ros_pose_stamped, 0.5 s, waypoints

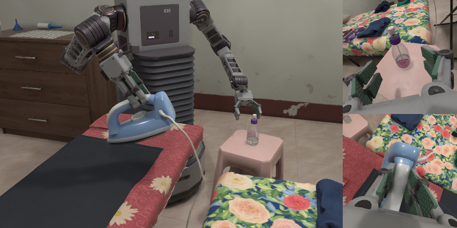R 750 -380 447, 29 46 -84, 84 -55 -1, 31. L 472 295 142, 81 -35 -46, -40 -92 0, 95. Camera 1624 -718 781, -82 42 -39, 46 89 -2
right_pose: {position: {x: 0.7497, y: -0.3796, z: 0.4473}, orientation: {x: -0.845, y: -0.454, z: -0.248, w: 0.138}}
right_gripper: {position: 0.0307}
left_pose: {position: {x: 0.4716, y: 0.2951, z: 0.1422}, orientation: {x: 0.837, y: -0.173, z: 0.508, w: 0.104}}
left_gripper: {position: 0.0946}

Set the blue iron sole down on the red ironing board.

right_pose: {position: {x: 0.7575, y: -0.5025, z: 0.4358}, orientation: {x: -0.938, y: -0.200, z: -0.277, w: 0.066}}
right_gripper: {position: 0.0002}
left_pose: {position: {x: 0.4714, y: 0.2951, z: 0.1424}, orientation: {x: 0.837, y: -0.174, z: 0.508, w: 0.104}}
